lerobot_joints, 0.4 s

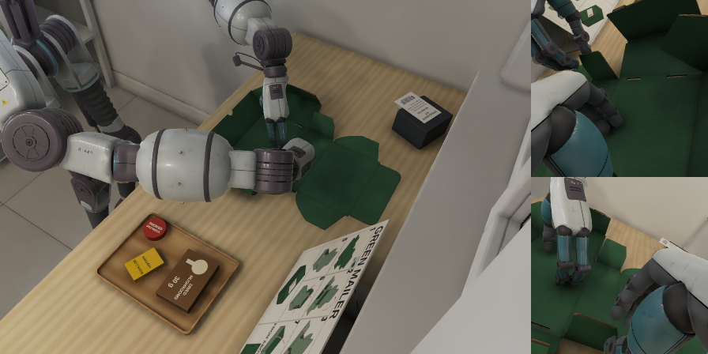R joints 51 20 -40 60 84 -69 -61, 751 -64 78, -8 20 -98, 26 95 18, 23, tips 21 36 153, 30 79 155, 6 80 154. L joints 35 33 -44 92 54 -56 -24, 636 98 22, 3 1 -100, -56 83 -1, 83, tips 21 -5 153, 30 -108 154, 6 -108 154. Torso joints 566. Base. Camera 945 -738 928, -23 59 -78, 92 39 2
{"right_j1.pos": 51.0, "right_j2.pos": 20.2, "right_j3.pos": -39.9, "right_j4.pos": 60.1, "right_j5.pos": 83.7, "right_j6.pos": -69.2, "right_j7.pos": -61.3, "right_grip.pos": 19, "right_thumb_x.pos": 21.4, "right_thumb_y.pos": 36.0, "right_thumb_z.pos": 153.1, "right_index_x.pos": 30.1, "right_index_y.pos": 79.2, "right_index_z.pos": 154.8, "right_middle_x.pos": 6.0, "right_middle_y.pos": 79.9, "right_middle_z.pos": 154.3, "left_j1.pos": 34.6, "left_j2.pos": 32.9, "left_j3.pos": -44.0, "left_j4.pos": 92.0, "left_j5.pos": 54.0, "left_j6.pos": -55.6, "left_j7.pos": -23.5, "left_grip.pos": 69, "left_thumb_x.pos": 21.0, "left_thumb_y.pos": -5.0, "left_thumb_z.pos": 152.9, "left_index_x.pos": 29.5, "left_index_y.pos": -107.8, "left_index_z.pos": 153.9, "left_middle_x.pos": 5.6, "left_middle_y.pos": -108.2, "left_middle_z.pos": 154.0, "t1.pos": 565.8, "forward.pos": 0.0, "left.pos": 0.0, "turn_left.pos": 0.0}

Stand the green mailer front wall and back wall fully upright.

{"right_j1.pos": 51.1, "right_j2.pos": 19.0, "right_j3.pos": -41.1, "right_j4.pos": 56.8, "right_j5.pos": 84.4, "right_j6.pos": -67.2, "right_j7.pos": -63.9, "right_grip.pos": 19, "right_thumb_x.pos": 21.4, "right_thumb_y.pos": 36.1, "right_thumb_z.pos": 153.1, "right_index_x.pos": 30.1, "right_index_y.pos": 78.9, "right_index_z.pos": 154.6, "right_middle_x.pos": 6.0, "right_middle_y.pos": 79.3, "right_middle_z.pos": 154.3, "left_j1.pos": 33.9, "left_j2.pos": 32.6, "left_j3.pos": -44.3, "left_j4.pos": 90.2, "left_j5.pos": 54.0, "left_j6.pos": -53.8, "left_j7.pos": -25.1, "left_grip.pos": 67, "left_thumb_x.pos": 21.9, "left_thumb_y.pos": -8.7, "left_thumb_z.pos": 152.8, "left_index_x.pos": 29.9, "left_index_y.pos": -107.9, "left_index_z.pos": 154.4, "left_middle_x.pos": 5.5, "left_middle_y.pos": -107.5, "left_middle_z.pos": 154.8, "t1.pos": 564.3, "forward.pos": 0.0, "left.pos": 0.1, "turn_left.pos": 0.0}
